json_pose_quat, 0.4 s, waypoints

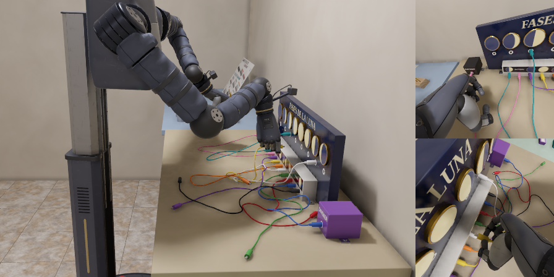R 521 73 105, 23 51 -83, 11 -86 -50, 0, tips 18 36 106, 19 57 108, 7 45 62, -10 43 56, -22 42 51. L 335 329 137, 22 -27 -94, -76 -64 0, 12, tips 17 -28 106, 17 -66 107, 6 -44 74, -10 -40 66, -21 -39 59. Base. Camera 375 -1307 558, -6 95 -30, 100 8 2
{"right": {"position": [0.521, 0.073, 0.105], "rotation": [0.263, -0.956, -0.021, -0.126], "gripper": 0.000, "thumb": [0.018, 0.036, 0.106], "index": [0.019, 0.057, 0.108], "middle": [0.007, 0.045, 0.062], "ring": [-0.010, 0.043, 0.056], "little": [-0.022, 0.042, 0.051]}, "left": {"position": [0.335, 0.329, 0.137], "rotation": [0.075, 0.893, -0.415, 0.160], "gripper": 0.012, "thumb": [0.017, -0.028, 0.106], "index": [0.017, -0.066, 0.107], "middle": [0.006, -0.044, 0.074], "ring": [-0.010, -0.040, 0.066], "little": [-0.021, -0.039, 0.059]}, "base": [0.000, 0.000, 0.000]}

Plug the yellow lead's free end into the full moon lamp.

{"right": {"position": [0.526, 0.074, 0.105], "rotation": [0.262, -0.956, -0.020, -0.128], "thumb": [0.021, 0.058, 0.090], "index": [0.024, 0.034, 0.090], "ring": [-0.010, 0.044, 0.055], "little": [-0.021, 0.041, 0.051]}, "left": {"middle": [0.006, -0.044, 0.075]}}
